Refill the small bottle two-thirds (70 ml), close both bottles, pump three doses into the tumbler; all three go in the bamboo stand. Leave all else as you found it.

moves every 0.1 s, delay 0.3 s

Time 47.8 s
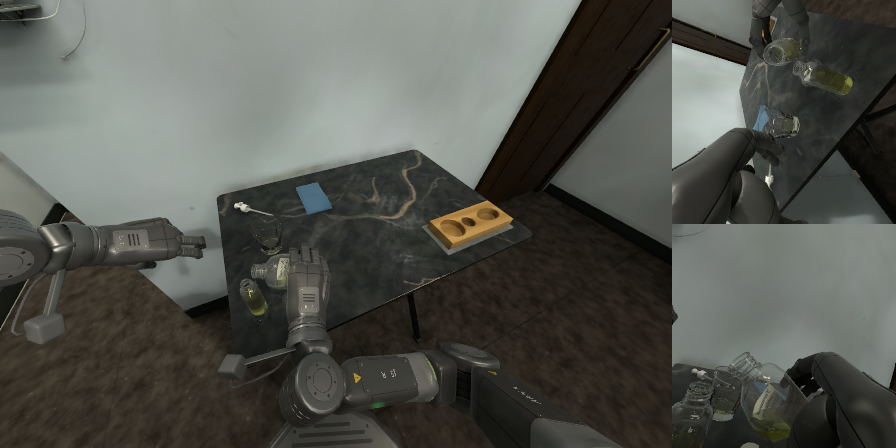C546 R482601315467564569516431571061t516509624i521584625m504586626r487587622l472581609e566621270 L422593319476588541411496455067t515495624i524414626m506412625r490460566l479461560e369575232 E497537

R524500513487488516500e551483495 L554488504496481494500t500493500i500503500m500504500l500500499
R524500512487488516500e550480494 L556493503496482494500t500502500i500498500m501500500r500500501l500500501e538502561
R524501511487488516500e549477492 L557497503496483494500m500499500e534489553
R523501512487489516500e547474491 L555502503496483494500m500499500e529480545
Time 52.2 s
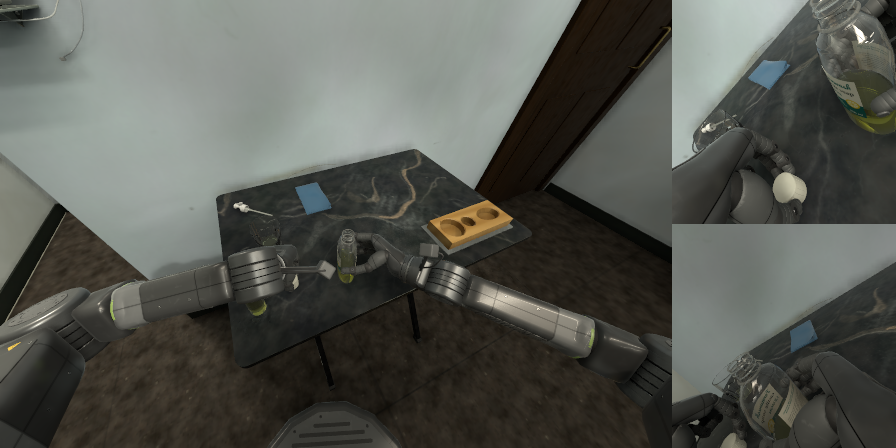C546 R509609329405532496495498600061t516509624i521584625m504586626r487587622l472581609e620590263 L477620321500600500504500400025t515475624i524436626m507434625r490460564l479461557e401587280 E497537

L499493499
L499481498r500499497l500500498
L501470492501498500500
L505465484501496500500r500499498l500499498e511486515
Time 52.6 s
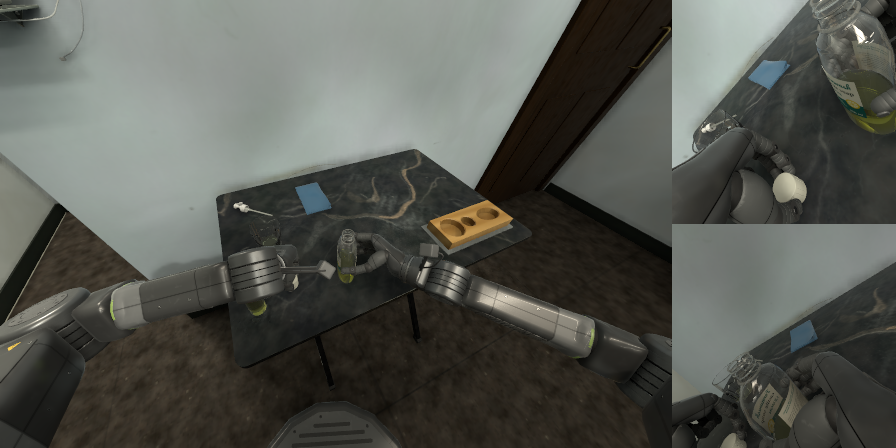C546 R509609329405532496495498600061t516509624i521584625m504586626r487587622l472581609e620590263 L477620321500600500504500400025t515475624i524436626m506435625r490460561l479461555e401587280 E497537

L514462483500495500500e518475525
L523459492500495500500e526458534
L531458502500496500500r499499499l500499499e531446536
L534458507e532440531
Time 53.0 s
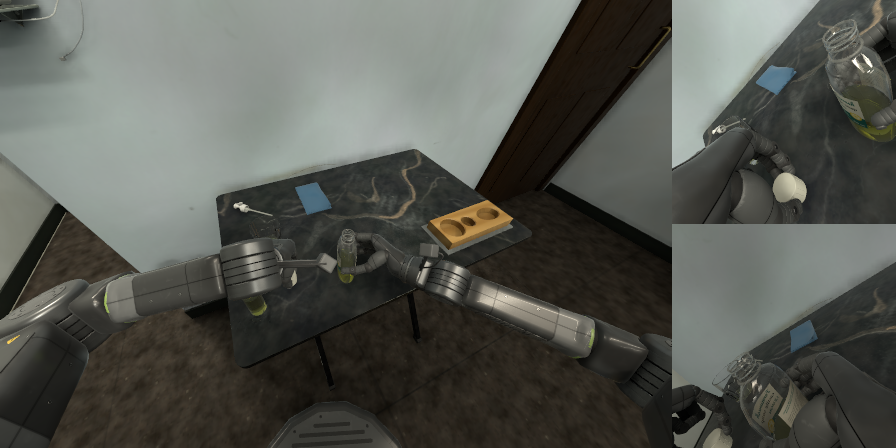C546 R509609329405532496495498600061t516509624i521584625m504586626r487587622l472581609e620590263 L477611318500600500507500400025t515475624i524436626m506435625r490459558l479460553e403584283 E497537

L534458509499498500500e533437524
L534459510499498500500e532436517
L534459512500497500500e533435510
L534461514500497500500e533437504
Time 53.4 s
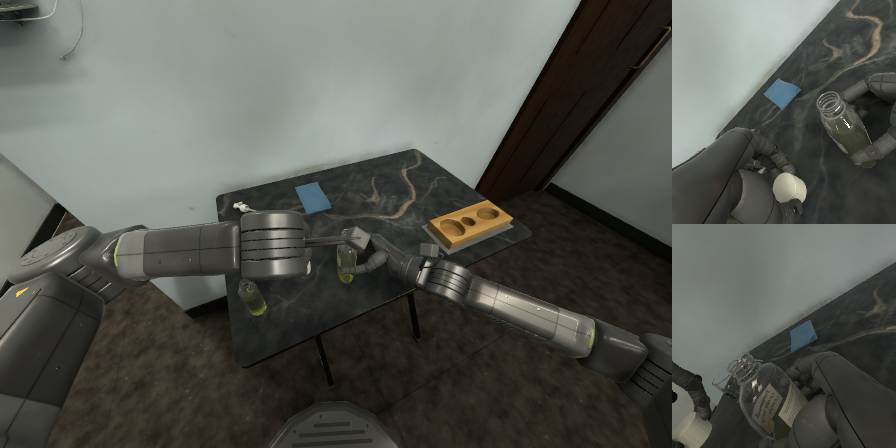C546 R509609329405532496495498600061t516509624i521584625m504586626r487587622l472581609e620590263 L488595317500600501512501401025t515475624i524436626m506435625r490458557l478459551e414565296 E497537

R499500499 L532469519500496499500e531445499
L527484524500495499500e529458497
L517499522501496499500e522477498
L508511513501498500500e510494500
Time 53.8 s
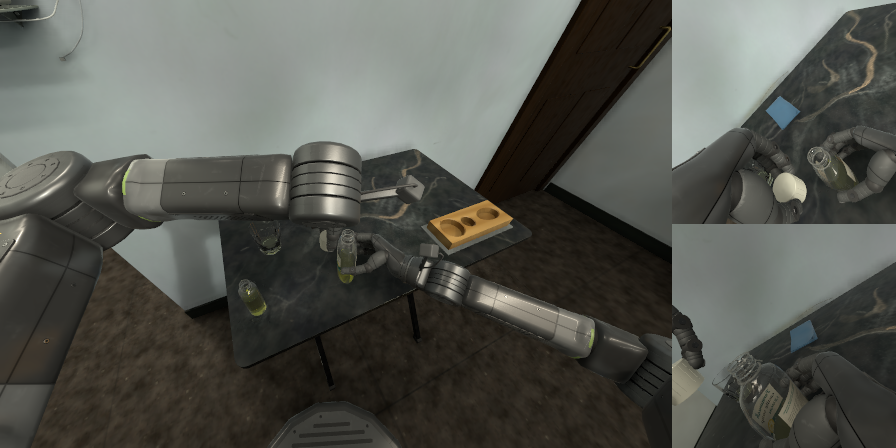C546 R509609329405532496495498600061t516509624i521584625m504586626r487587622l472581609e620590263 L502579322499600500516500401025t515475624i524436626m506435625r490458556l478459551e427540301 E497537

L501513503
L499507499
hold
hold
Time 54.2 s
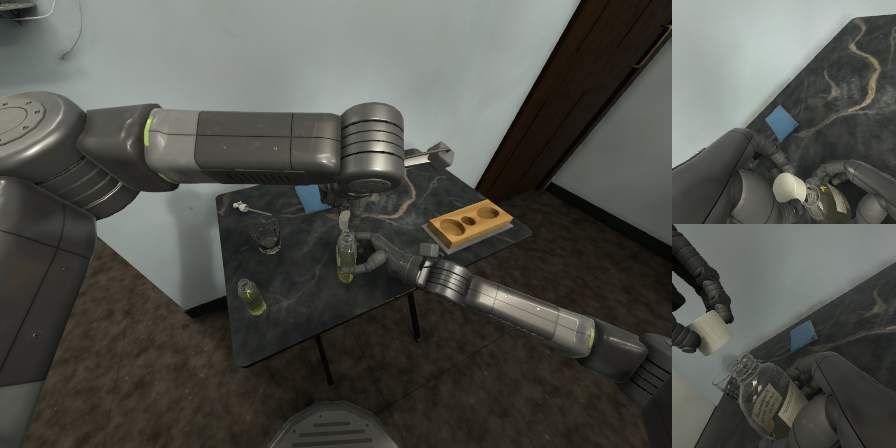C546 R509609329405531496495498600061t516509624i521584625m504586626r487587622l472581609e620590263 L510577330500600500521500402025t515475624i524436626m506435625r490458556l478459551e436529300 E497537

L499499499
L499500498
L499502498501500499500
L500504498
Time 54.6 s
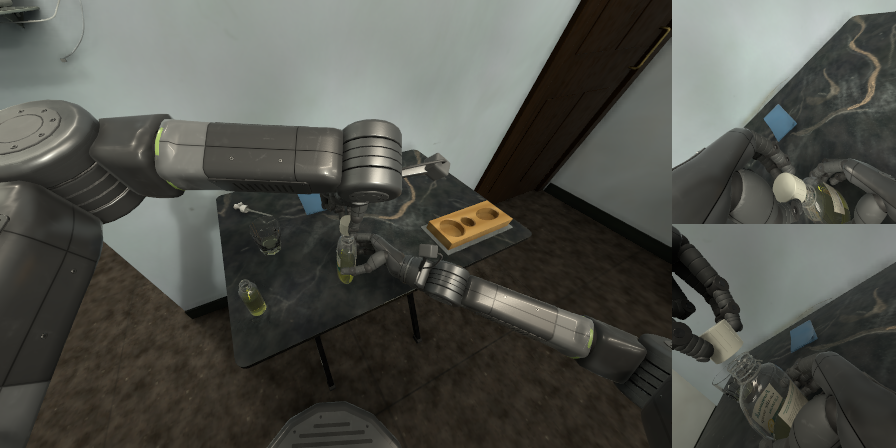C546 R509609330405532496495498600061t516509624i521584625m504586626r487587622l472581609e620591263 L510580330500600500521500402025t515475624i524436626m506435625r490458556l478459551e436530301 E497537

L500505498
L500505499
L499505499
L499505499
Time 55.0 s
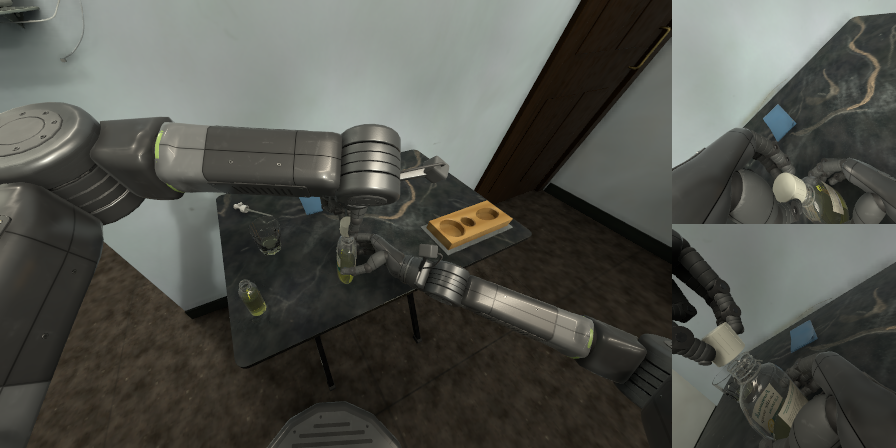C546 R509609330405532496495498600061t516509624i521584625m504586626r487587622l472581609e620591263 L510581330501600501521501402025t515475624i524436626m506435625r490458556l478459551e436531301 E497537

L499505499
L499505499
L499505499
L499505499
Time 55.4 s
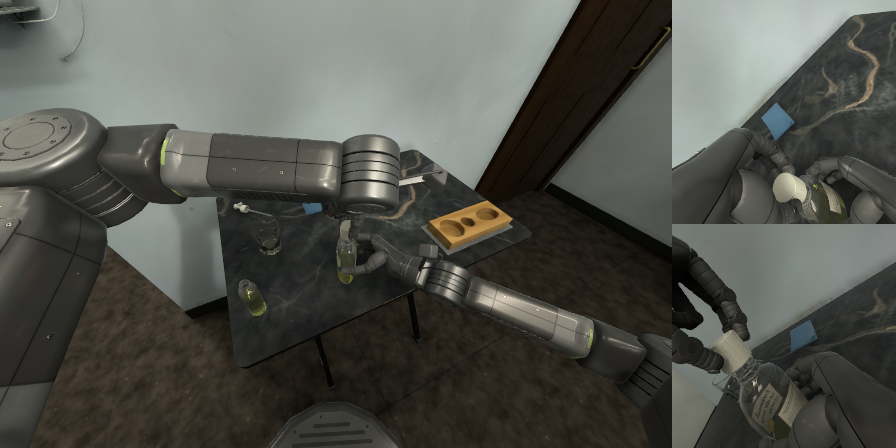C546 R509609330405532496495498600061t516509624i521584625m504586626r487587622l472581609e620591263 L510583330501600501521501402025t515475624i524436626m506435625r490458556l478459551e436532301 E497537

L499505500
hold
R499499499 L499499499
R499499499500500500500
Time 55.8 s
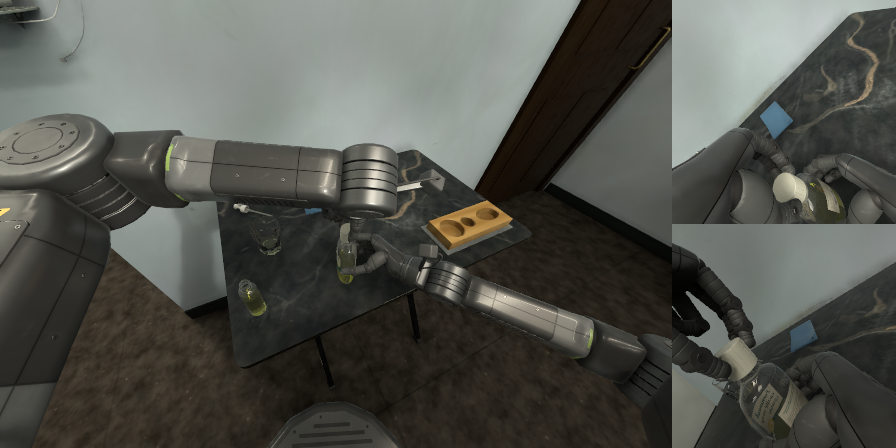C546 R509609330405532496495498600061t516509624i521584625m504586626r487587622l472581609e620591263 L510586330500600501521501402025t515475624i524436626m506435625r490458556l478459551e436533301 E497537

hold
hold
hold
hold
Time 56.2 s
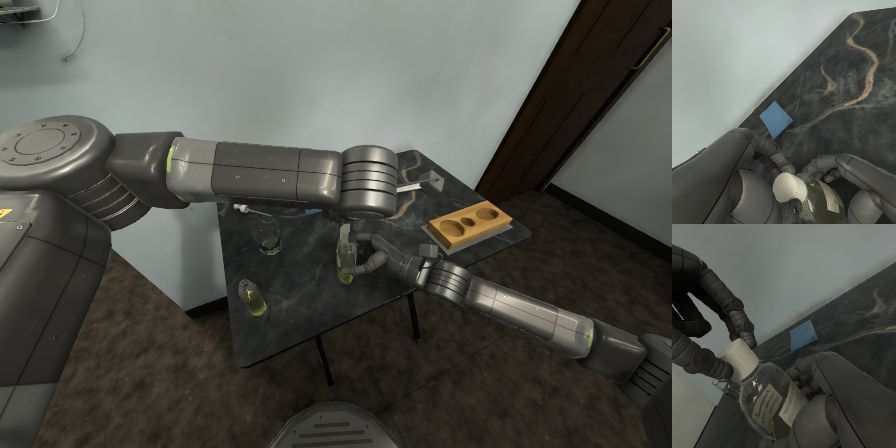C546 R509609330405532496495498600061t516509624i521584625m504586626r487587622l472581609e620591263 L510586330501600501521501402025t515475624i524436626m506435625r490458556l478459551e436534301 E497537

L499499499500511500500
L499499499500523501500t502473491i498515494m500513495r500499499l500499500
L499500498500537501500t502472490i498516494
L499500498500547500500e461509492
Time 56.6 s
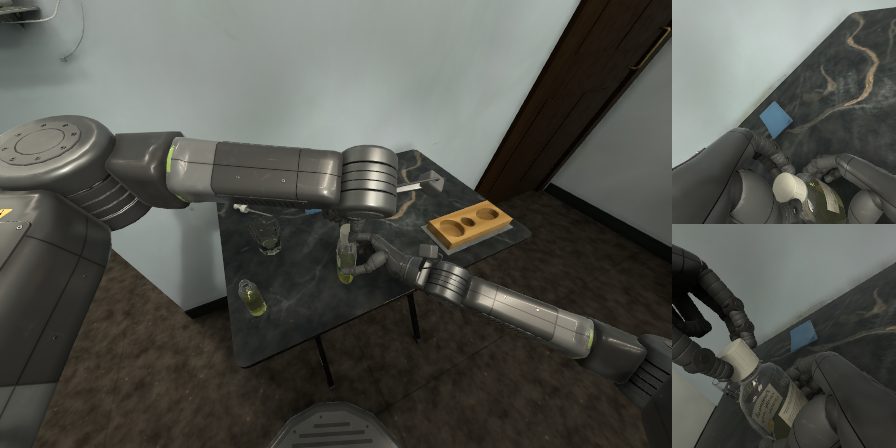C546 R509609329405532496495498600061t516509624i521584625m504586626r487587622l472581609e620591263 L510586330501600501521501402025t515475624i524436626m506435625r490458556l478459551e436534301 E497537

L499500498500553500500
L499499498501554500500
L499499498501552500500
L499499498500550500500
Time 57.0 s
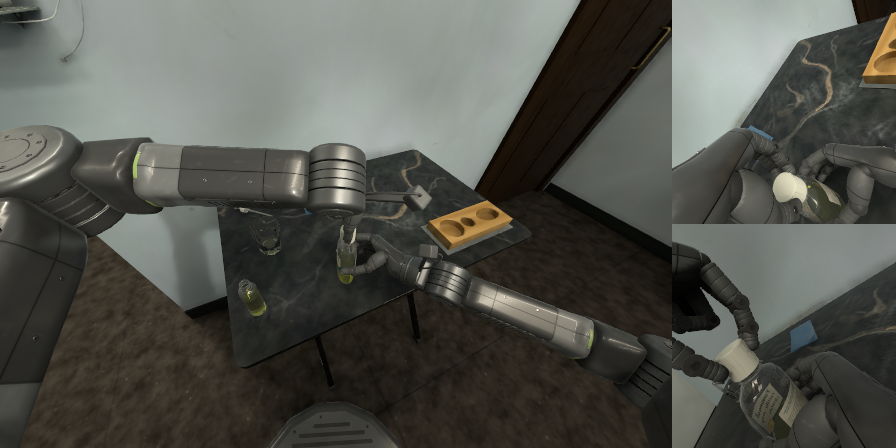C546 R509609329405532496495498600061t516509624i521584625m504586626r487587622l472581609e620591263 L510586330500600500477500403024t516475624i524436626m506435625r490457556l478458551e425536300 E497537

L499500498500549500500
L499500498500549500500
L499499499500550500500
L499499499500553500500
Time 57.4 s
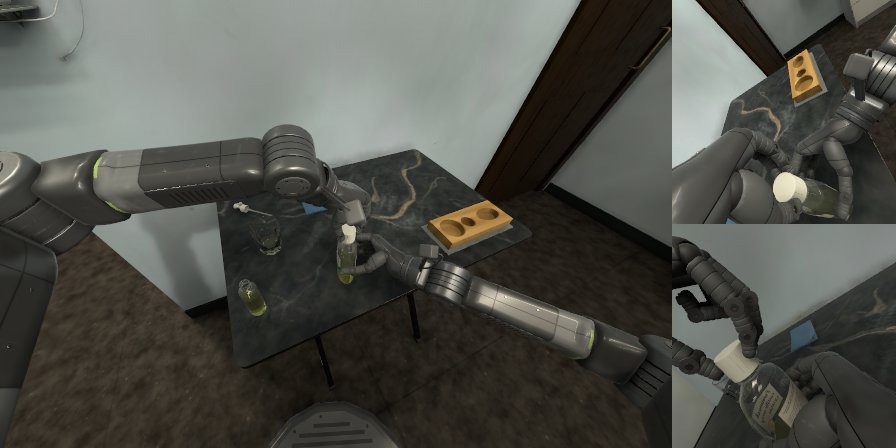C546 R509609329405532496495498600061t516509624i521584625m504586626r487587622l472581609e620591263 L510586329499600501419500441024t516475624i524436626m506435625r490457556l478458551e414542297 E497537

L499500498500554500500e532513511
L498500498500554500500
L498499499501554501500
L498500499501554501500
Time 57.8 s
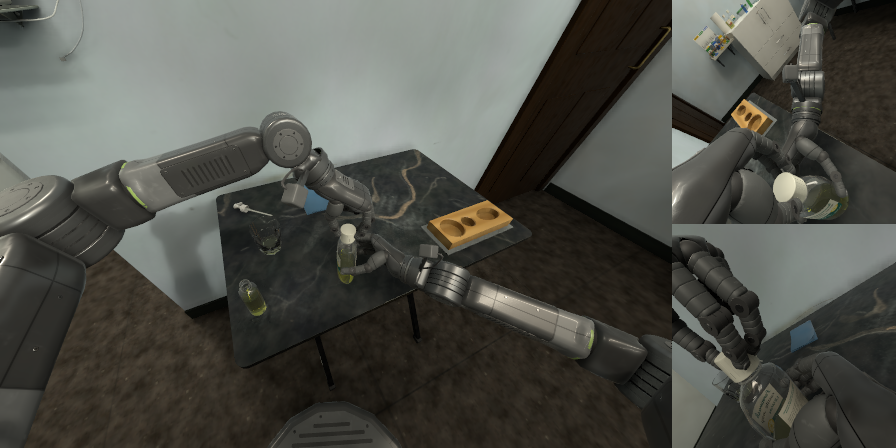C546 R509609329405532496495498600061t516509624i521584625m504586626r487587622l472581609e620591263 L510586329500600501400500504024t516475624i524436626m506435625r490457556l478458551e418551299 E497537

L499500499501555501500e556492507
L498500499500555501500e556481504
L498499499500548501500e549473500
L498499499500539501500e539475497
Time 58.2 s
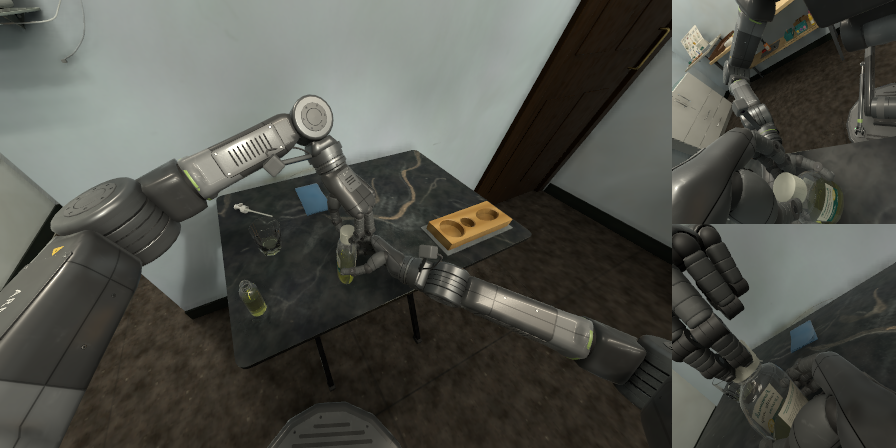C546 R509610330405532496495498600061t516509624i521584625m504586626r487587622l472581609e620591263 L510587329500600501428499570024t516475624i524436626m506435625r490457556l478458551e435553303 E497537

L498499499501525501500
L498499499501512501500
hold
hold
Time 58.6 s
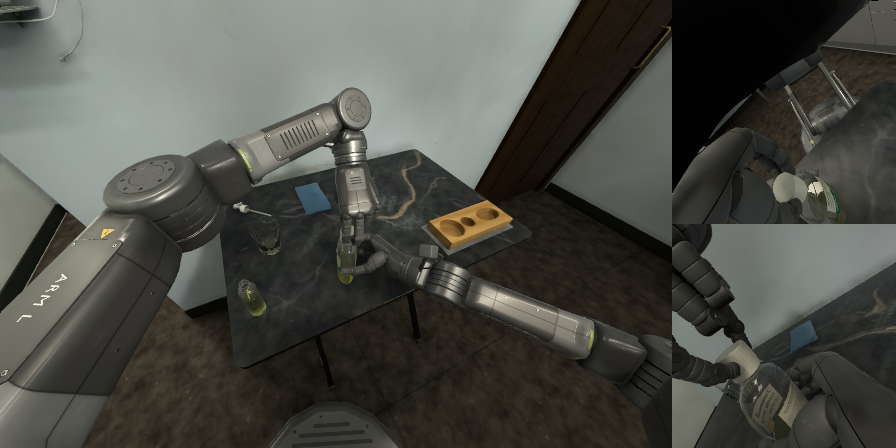C546 R509609329405532496495498600061t516509624i521584625m504586626r487587622l472581609e620591263 L510586329501600501486500599024t515475624i524437625m506435625r490457556l478458551e453544303 E497537

L499499499500500500500
hold
hold
L499499499501498500500t501479494i498511496m500509496
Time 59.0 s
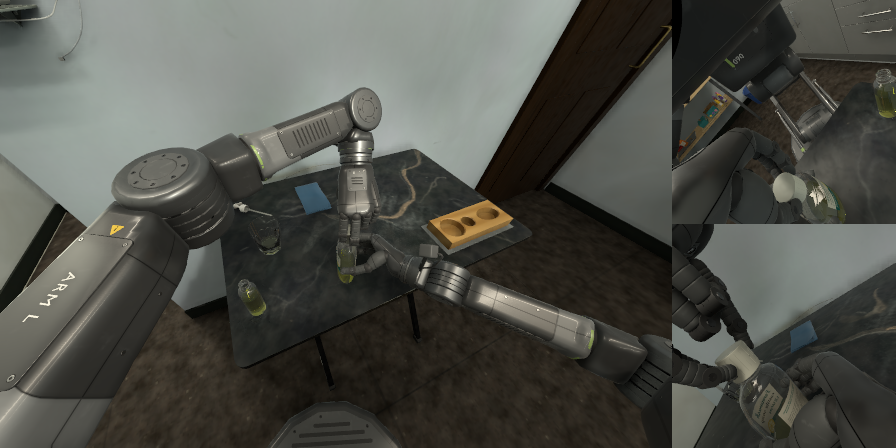C546 R509609329405532496495498600061t516509624i521584625m504586626r487587622l472581609e620591263 L509586329500600501496499600024t515475624i524437625m506435625r490457556l478458551e456543303 E497537

L499499499501494500500t500494499i499503499m500503499e495497500
L498499499500484499500t500501500i500499500m500499500
Rt499527496i500484498l500499500 L499499499500474499500t500501500i500499500m500499500
L499500499500461499500t501501500i500498500m500498500e460502501
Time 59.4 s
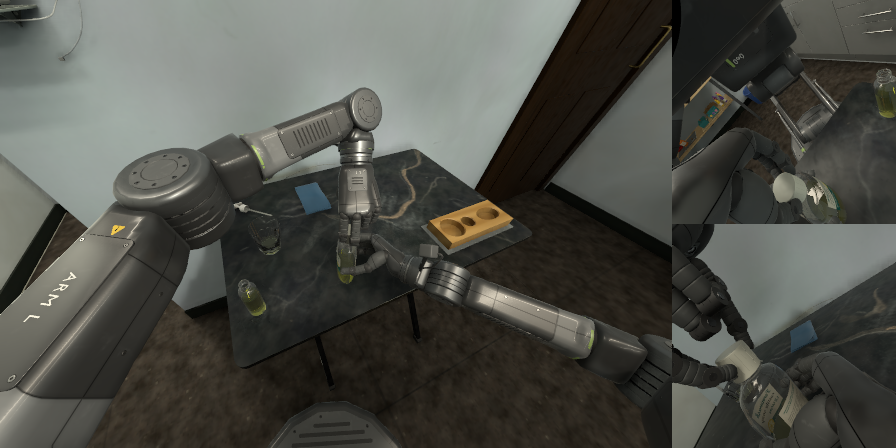C546 R509609329405532496495498600061t516509624i521584625m504586626r487587622l472581609e620591263 L509586329500600501495499600024t515475624i524437625m506435625r490457556l478458551e456543303 E497537

L500499499500451499500t501502500i500497500m500498500
L499499499500445499500t501504500i500492500m500495500r500501502l500501501e442497494
R499499499 L500498499500444499500t500502500i500494500m500495500r500501504l501502503
L500498499500444499500m500497500l501502506e449488487
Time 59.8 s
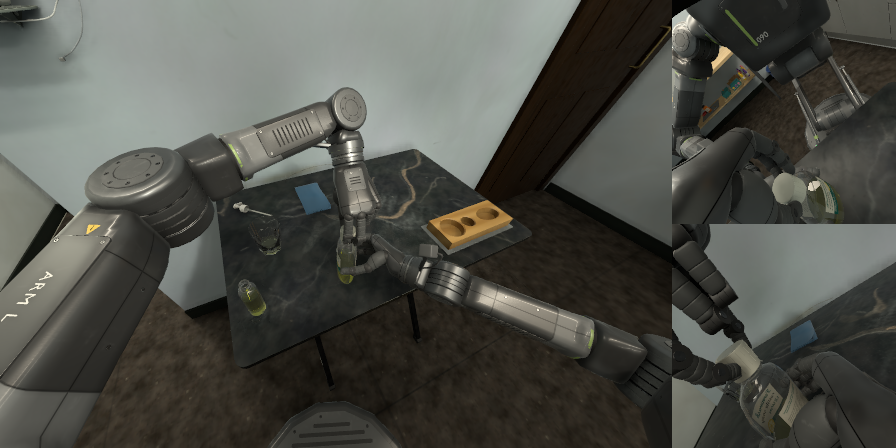C546 R509609329405532496495498600061t516509624i521584625m504586626r487587622l472581609e620591263 L510586329500600502464499593028t515477624i524435626m506433626r490457556l478458551e446543303 E497537

L501498499500445498500t500499500r500501506l501501503
L500499499500447498500e465472483
L501499499501450498500t500499500r500500503l500500502e479458482
L500498499500454499500r500500502
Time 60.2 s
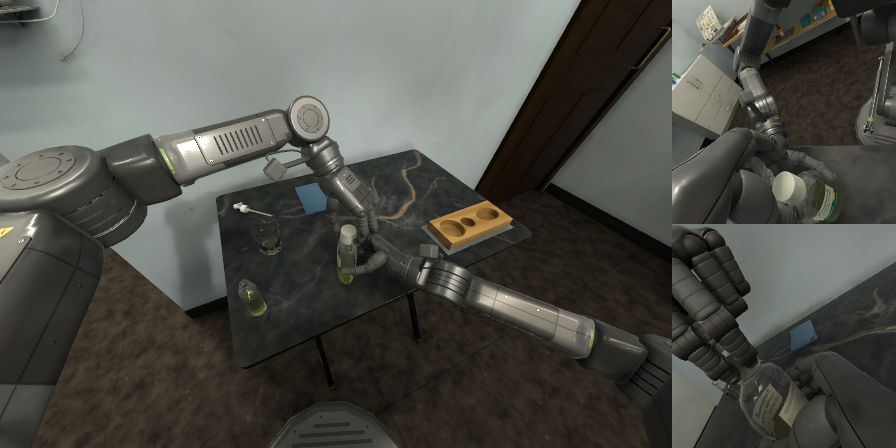C546 R509609329405532496495498600061t516509624i521584625m504586626r487587622l472581609e620590263 L510586329499600501410498544037t515480624i524428626m506427626r490458559l478460554e426541300 E497537

L500498499500458499500r500500502e506448483
L500499499500461499500l500500502
L500499500500463499500r500500501
L500498499500463499500r500501501l501500501
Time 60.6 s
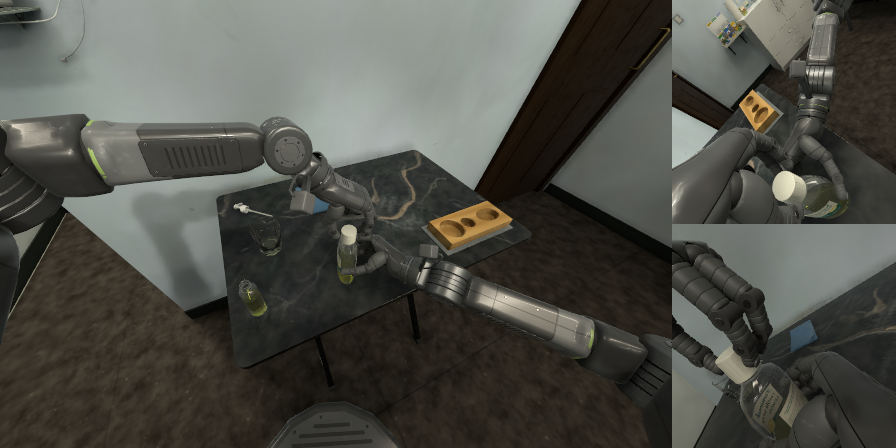C546 R509610330405532496495498600061t515509624i521584625m504586626r487587622l472581609e620591263 L510587329499600501403500477036t515479624i524428625m506427626r490459564l478460557e416527294 E497537

L500499499500462499500e523478494
L500499500500457499500l501501501e518499505
L500499501500450499500
L499499501500445499500
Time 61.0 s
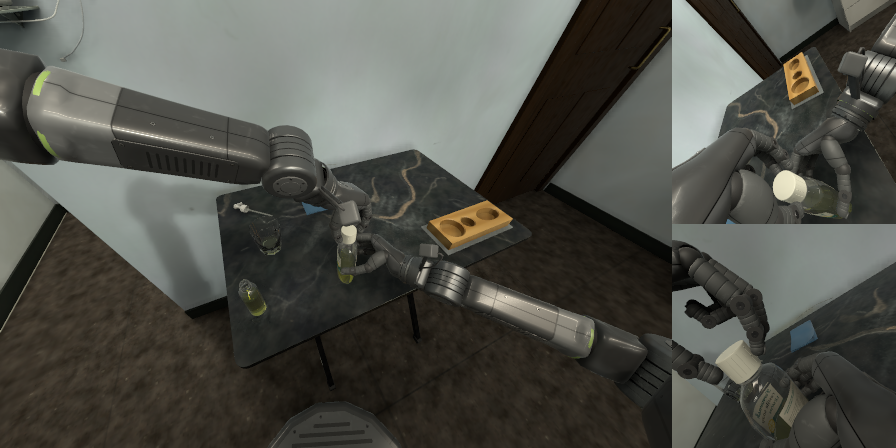C546 R509609329405532496495498600061t515509624i521584625m504586626r487587622l472581609e620590263 L510586329500600501426500433036t515479624i524428625m506427626r490459565l478460559e424507287 E497537

L500498500501444499500
L500498499500450499500
L499498499500460500500e540498500
Rt501527496i499484499m500490498 L498499499500475500500
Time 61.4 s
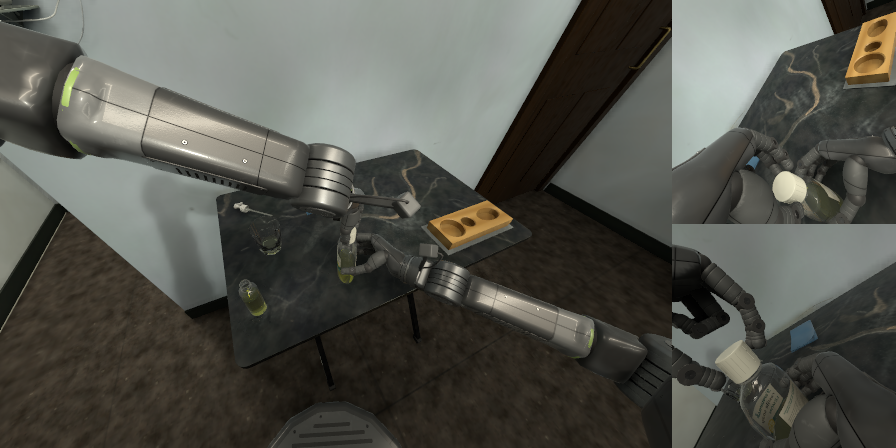C546 R509609329405532496495498600061t515509624i521584625m504586626r487587622l472581609e620590263 L510586330500600501480501402036t515479624i524428625m506427626r490460566l479461560e435505289 E497537

L498499499500489500500
hold
hold
hold
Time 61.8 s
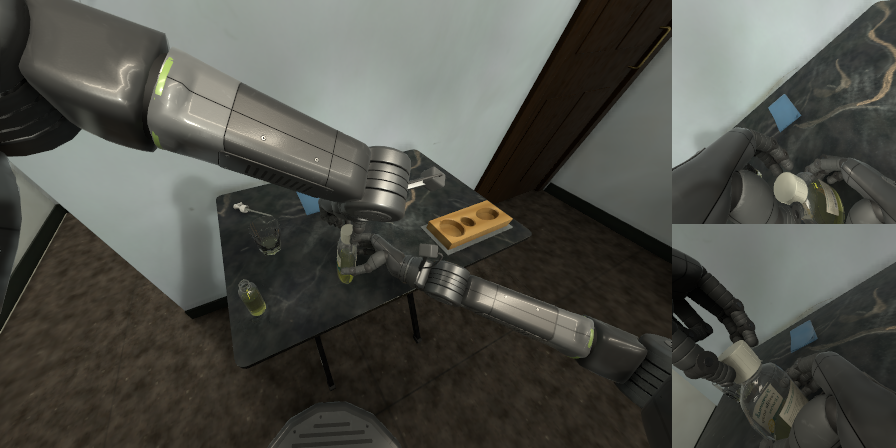C546 R509609329405532496495498600061t516509624i521584625m504586626r487587622l472581609e620591263 L510586330500600502535502407036t515479624i524428625m506427626r490460566l479461560e449504289 E497537

Lt500496500i499505500m500505500
Lt500495500i499506500m500506500
Lt500495500m500506500
Lt499500500i500506500m500506500
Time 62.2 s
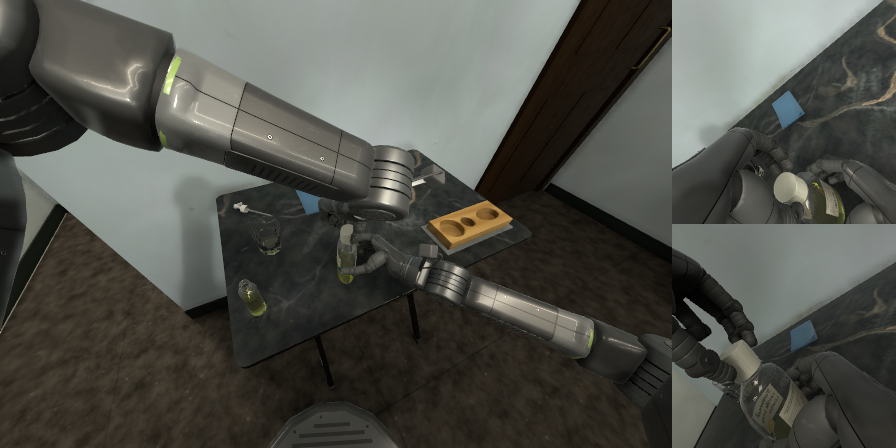C546 R509609329405532496495498600061t516509624i521584625m504586625r487587622l472581609e620591263 L510586330500600501538501407036t515479624i524428625m506427626r490460566l479461560e450504289 E497537

Lt500498499i500501499m500502499
Lt501487497i499506498m500506497r500500499l500500499
Lt502475493i499509497m500509496r500500497l501500497
Lt503470490i498513496m500513495
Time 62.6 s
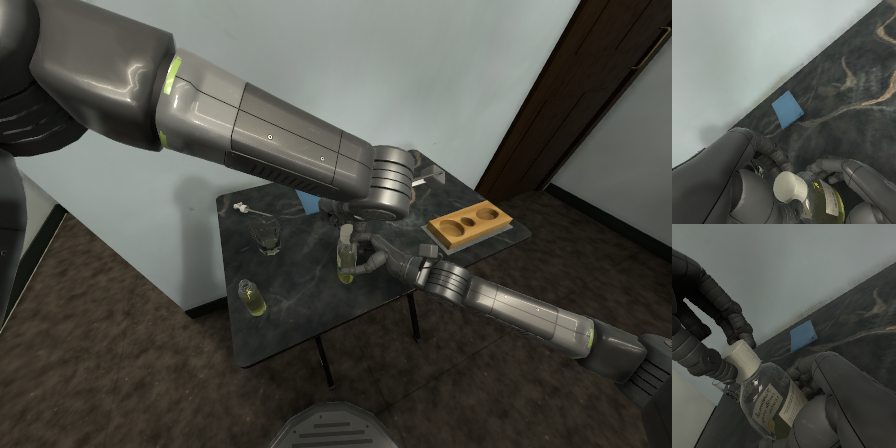C546 R509609330405532496495498600061t516509624i521584625m504586625r487587622l472581609e620591263 L510586330500600501537501407028t515476625i524433626m506433626r490460566l479461560e450504289 E497537

L499499499500503500500t502471490i498513496m500513495r500500497
L499499499500513500500i498514496r500500497l501500497
L500499499500525500500
L499499499500538500500m499514494r500500497e465503500
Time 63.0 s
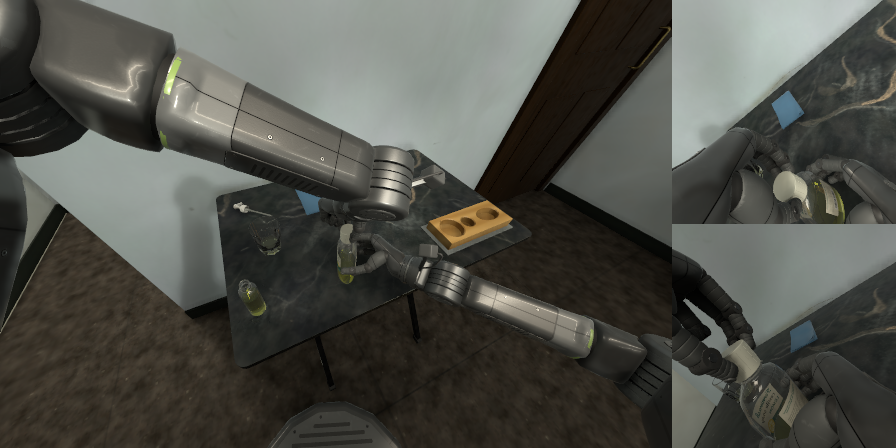C546 R509609330405532496495498600061t516509624i521584625m504586625r487587622l472581609e620591263 L510586330500600501537501407025t516474624i524434625m506434625r490460564l479461557e450504289 E497537

L499500499500547501500r500500497l500500498
L499500498500552501500e453511500
L500499498500552500500
L500499498500548499500r500499498l500499498
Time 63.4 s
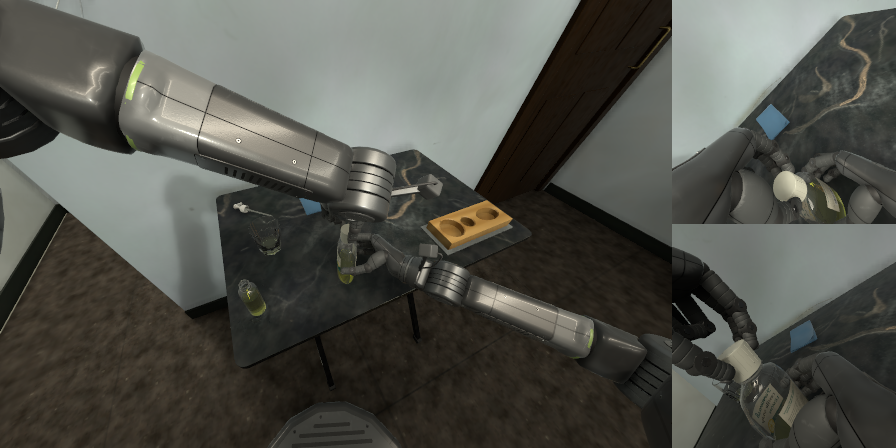C546 R509609330405532496495498600061t516509624i521584625m504586625r487587622l472581609e620591263 L510586330500600501508501400024t516474624i524434625m506434625r490460561l479461555e441504289 E497537

L499499499501544499500e469522503
L499499499501541500500
L500499498501539500500e477539510
L500499498500539500500r499498499l500499499e479560516
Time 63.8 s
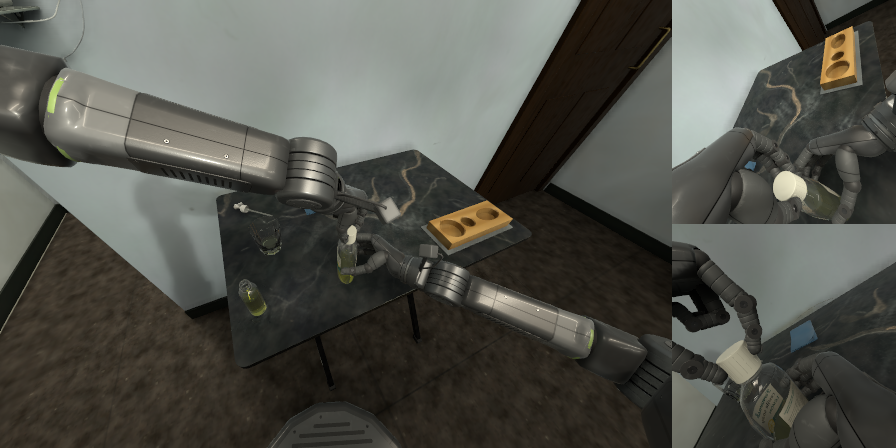C546 R509609329405532496495498600061t516509624i521584625m504586625r487587622l472581609e620591263 L511587329500600501444500417024t516473624i524434625m505434625r490460558l479461553e425511290 E497537

L498499498500541501500e487573518
L497500499500545501500e501570517
L498500498501544500500
L499499498501538500500
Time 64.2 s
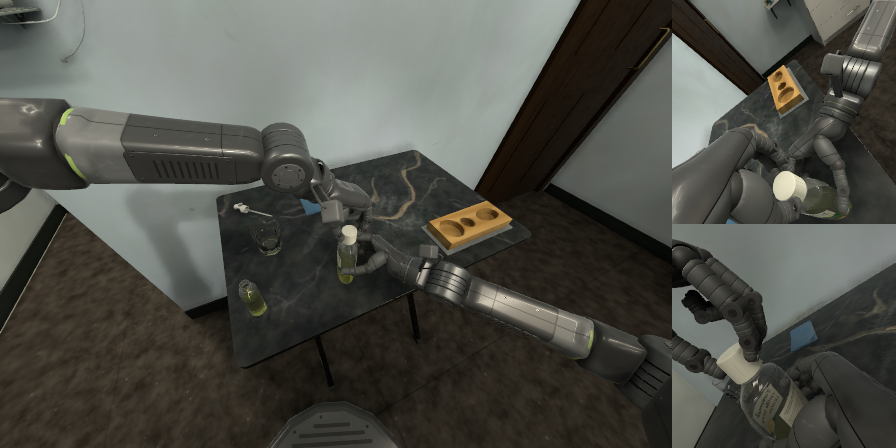C546 R509609330405532496495497600061t516509624i521584625m504586625r487587622l472581609e620591263 L511587329500600501409501458024t516473624i524434625m505434625r490459557l479460551e416525293 E497537

L500499498501525500500
L500499498500512500500
hold
hold
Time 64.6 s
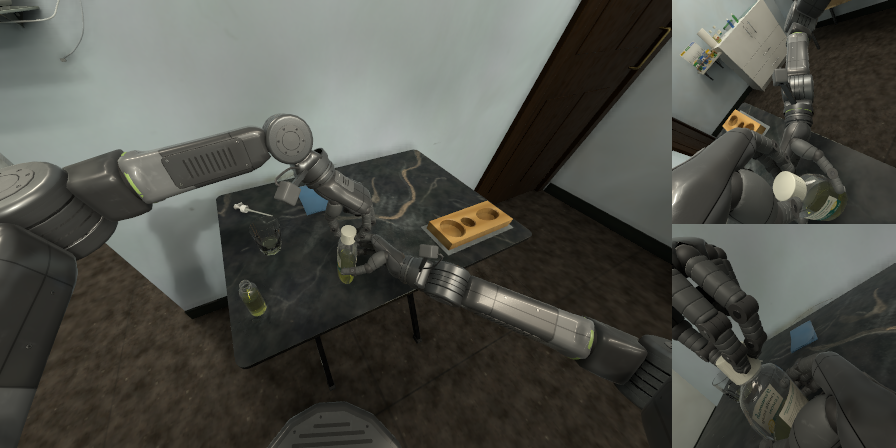C546 R509609329405532496495498600061t516509624i521584625m504586625r487587622l472581609e620591263 L510587329500600501401500512024t516474624i524434625m505434625r490458556l478459551e418546299 E497537

L499499499
L499499499500502500500
L499499499500510500500
L499499499501517500500
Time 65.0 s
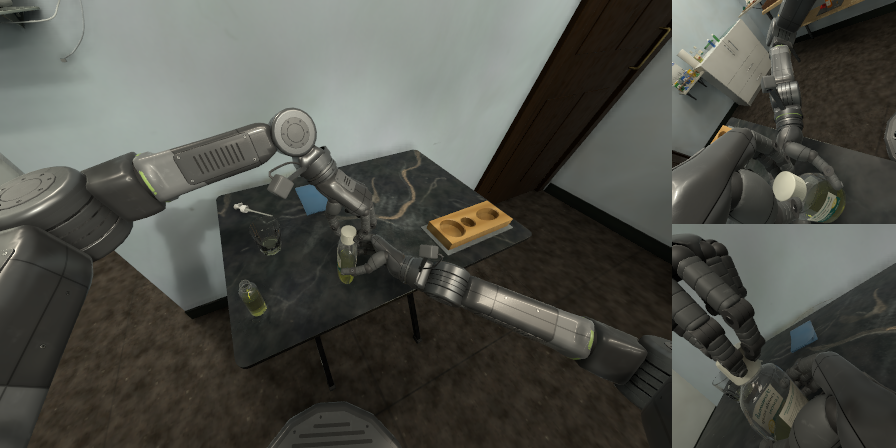C546 R509609329405532496495497600061t516509624i521584625m504586625r487587622l472581609e620591263 L510587329501600501403500523024t516474624i524435625m505434625r490458556l478459551e420547300 E497537

L499499499501522500500
L499499499500523501500
L499499498500523501500e522500506
L499499498500523501500
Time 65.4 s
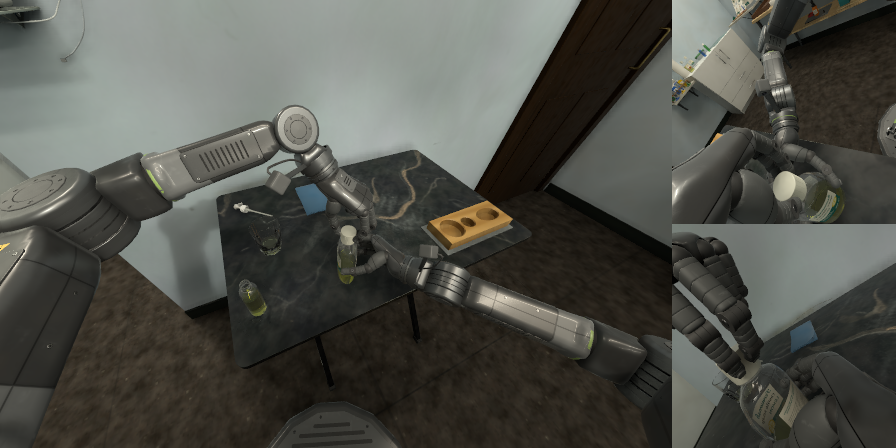C546 R509609329405532496495497600061t516509624i521584625m504586625r487587622l472581609e620591263 L510587329501600501406500534024t516474624i524435625m505434625r490458556l478459551e423548300 E497537

L498499499500523500500
L498499499500523500500
L498499499500523500500
L499499498500523501500t499472490i498514495m501512495r500499499l500499500e525496502
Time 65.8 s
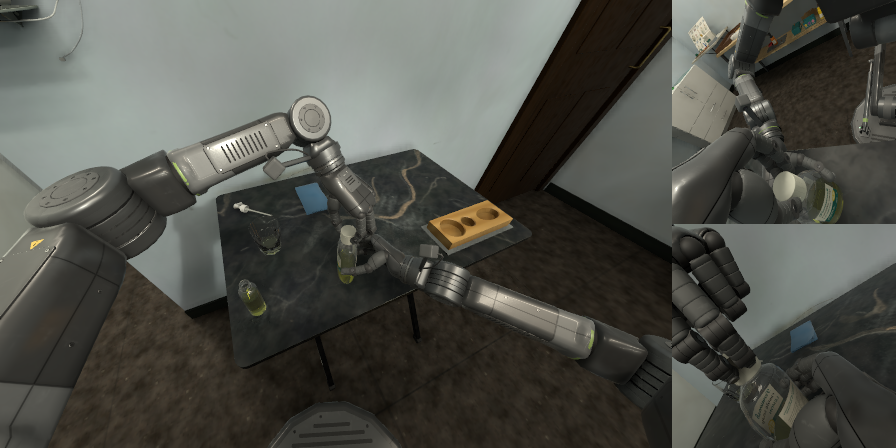C546 R509609329405532496495497600061t516509624i521584625m504586625r487587622l472581609e620591263 L510587329500600501421499561024t516474624i524435625m505434625r490458556l478459551e431549302 E497537

L499500499500523501500
L499499499501522501500t496472490
Rt500528496m500492499 L498499499501517500500
R499499499500500500500 L499499499500498500500t493472490m500510496
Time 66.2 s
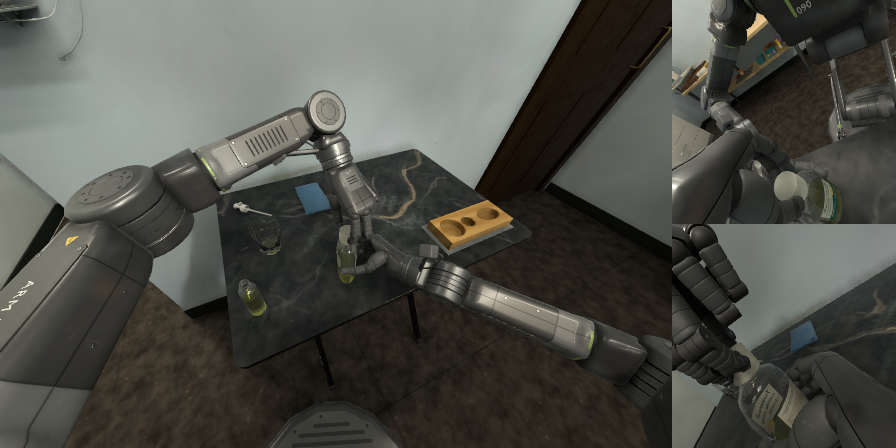C546 R509609329405532496495497600061t516508624i521584625m504586625r487587622l472581609e620591262 L510586329501600501444500583024t519474624i523434625m505436625r490458556l478459551e440549304 E497537

hold
hold
hold
Lt493472490
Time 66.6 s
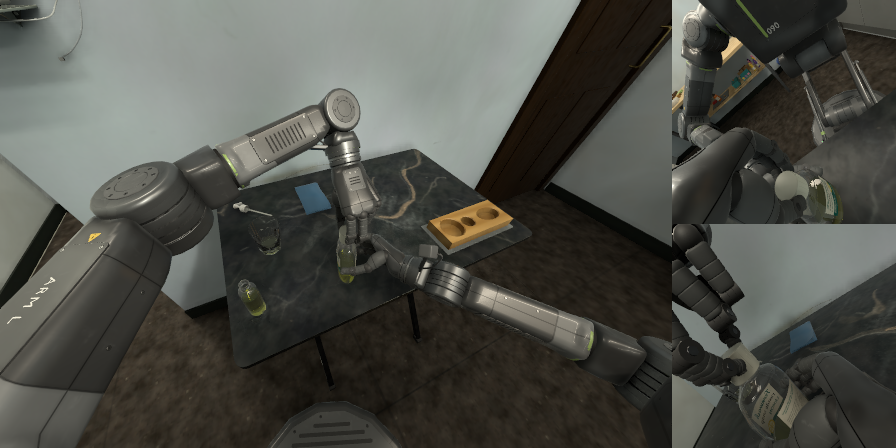C546 R509609329405532497496497600061t516508624i521584625m504586625r487586622l472581609e619592262 L510587329501600501460499591024t521474624i523435625m506437625r490457556l478458551e445548304 E497537

Rt500523498i499488499m500493500r501497500 Lt496478493i499511497m500508497
Rt500509500i500495500m500497500r500499500 Lt497491498i500504499m500503499
R499499499499500500500t500499500i500501500m500501500r500501500 L498499499500501500500t500501500i500499500m500499500
Rt500499500i500501500l500502500 Lt500501500i500499500m500499500
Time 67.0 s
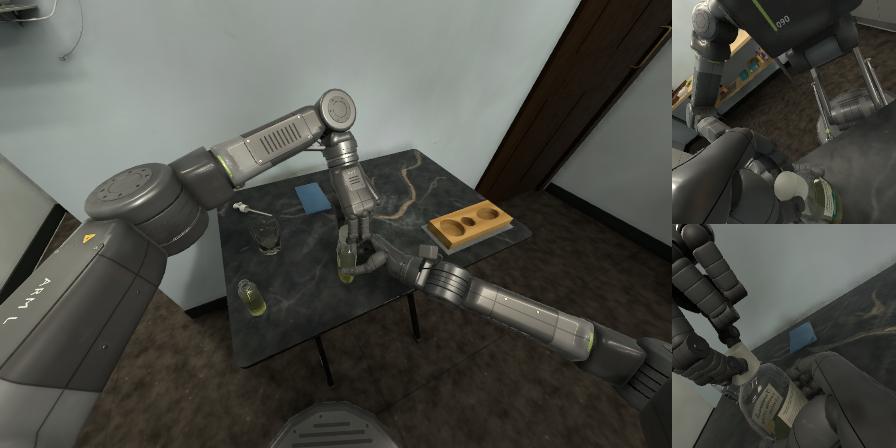C546 R509609329405532497496497600061t516508624i521584625m504586625r487587622l472581609e620592262 L510587329500600501455499589024t519474624i523435625m506436625r490457556l478458551e444548304 E497537

Rt500499500i500502500m500502500r500502500l500503500 L499499499t500502500i500498500m500498500
R499499499499499500500t500499500i500502500m500502500r500503500l500504500 L499499499500501500500t499502500i500498500m500498500
Rt500496500i500505500m500505500r500505500l500506500 L499498499t499504500i500495500m500494500r500500501l500500501
Rt499490500i500510500m500510500r500510500l501510498 L499487499500499500500t497509500i500490500m500487500r500501504l501502504
